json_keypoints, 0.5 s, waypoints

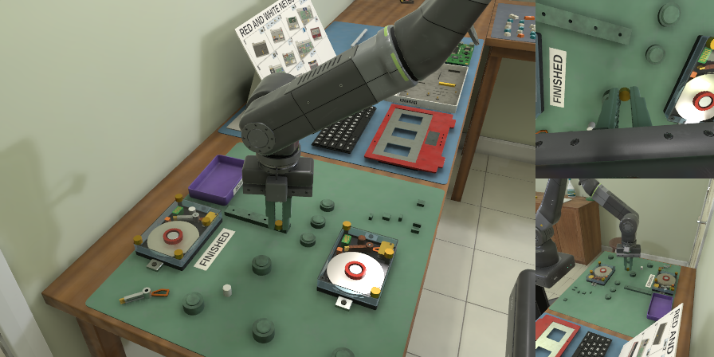R 569 16 77, -1 1 -100, -94 -33 0, 13. Base. Camera 320 574 616, 35 -73 -59, -91 -42 -2
{"arm": {"points": [570.1, 15.9, 197.0, 585.1, 21.9, 77.0, 553.8, 11.0, 77.1]}, "base": [0.0, 0.0, 0.000]}

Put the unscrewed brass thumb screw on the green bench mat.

{"arm": {"points": [659.6, -28.5, 193.7, 666.9, -35.2, 73.7, 652.2, -21.5, 73.7]}, "base": [-0.2, 0.1, 0.000]}
